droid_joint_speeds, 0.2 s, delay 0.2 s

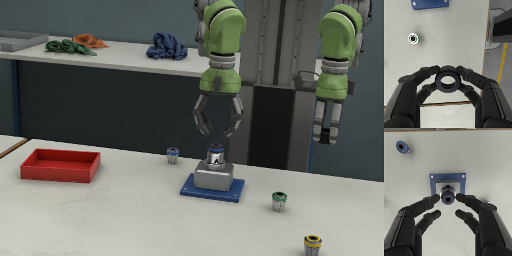R joints -12 4 45 63 120 148 42, 532 -100 153, 0 0 -100, 0 100 0, 29, tips 18 -22 146, 18 23 146, -18 23 146, -18 -23 146. L joints -7 -9 58 66 117 151 117, 495 151 157, 0 0 -100, -99 12 0, 30, tips 19 23 146, 18 -23 146, -18 -24 146, -18 24 146. Torso joints 843. Base. Camera 1787 73 544, -94 -18 -30, -20 98 5

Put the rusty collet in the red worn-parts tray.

[0.01, 0.08, -0.32, 0.09, 0.25, -0.32, 0.24, 0.77, 0.000, 0.000, 0.000, 0.000, 0.000, 0.000, 0.000, 0.000, 0.000, 0.000, 0.000, 0.000, 0.00, 0.00, 0.00, 0.00, 0.00, 0.00, 0.00, 0.88, 0.000, 0.000, 0.000, 0.000, 0.000, 0.000, 0.000, 0.000, 0.000, 0.000, 0.000, 0.000, 0.000, 0.000, 0.000, 0.00]
